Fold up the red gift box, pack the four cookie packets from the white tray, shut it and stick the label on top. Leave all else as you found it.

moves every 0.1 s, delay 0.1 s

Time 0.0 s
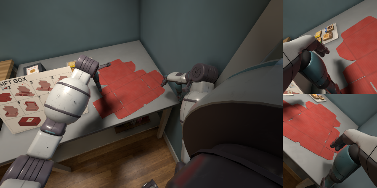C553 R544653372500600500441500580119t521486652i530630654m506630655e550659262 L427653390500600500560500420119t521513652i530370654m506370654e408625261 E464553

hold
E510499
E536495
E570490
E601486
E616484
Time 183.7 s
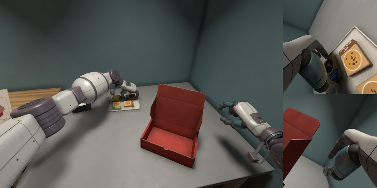C534 R591600362486564576488423563015t522533653i523583655m509554593e620641207 L479642456492591541402500482057t521495653i522389655m508446593e418575328 E505534

Lt500494500i499509500
Li500505500
Lt500502500i501500500
Lt500497500i501503500m500500499
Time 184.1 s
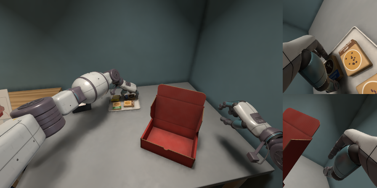C534 R591600362486564576488423563015t522533653i523583655m509554593e620641207 L479642456492591541402500482048t521489653i521396655m508446593e418575328 E505534

Lt500492500i501508500m500500496
Lt501488500i501512500
L500499500m500500496
L500496500t501487499i501513499m500500496
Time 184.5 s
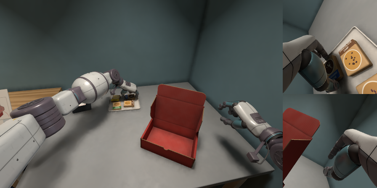C534 R591600362486564576488423563015t522533653i523583655m509554593e620641207 L479642456492591541402500482046t521488653i522398655m508446590e418575328 E505534

L500489500m500500496
L500478500t500488499m500500496e491487500
L500467500i501512499m500500496e489482501
L500457500e489478502
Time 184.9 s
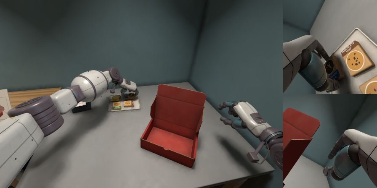C534 R591600361486564576488423563015t522533653i523583655m509554593e620641207 L479638455492591541402500482045t522488653i521399655m508445585e416573328 E505534

L501460499500500500500m501500496e491481502
L500475500e494488501
Le499497500
Lm500499498
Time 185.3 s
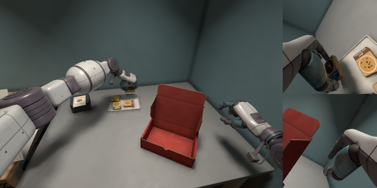C534 R591600362486564576488423563015t522533653i523583655m509554593e620641208 L479623456492590542402500482046t521488653i521399655m509445580e412566329 E505534

hold
L500499499
L502488489498501500500
L503476475497502500500
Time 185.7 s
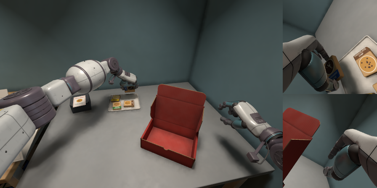C534 R591600362486564576488423563015t522533653i523583655m509554593e620641207 L479623455492591542402500482046t521488653i521399655m509444578e412566329 E505534

L504476460495504499500e465489490
L504488449493505499500e463494487
L505497445492505499500e465498486
L506500444491505500500e469501486
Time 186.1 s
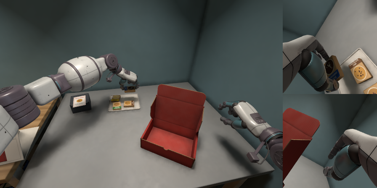C534 R591600362486564576488423563015t522533653i523583655m509554593e620641208 L480616441494593537401499487046t521488653i521399655m509444578e400563326 E505534

L506500444491506500500e472500486
L507499444491506499500e475501486
L507499444491505499500e477499487
L506500443490505499500e479500487
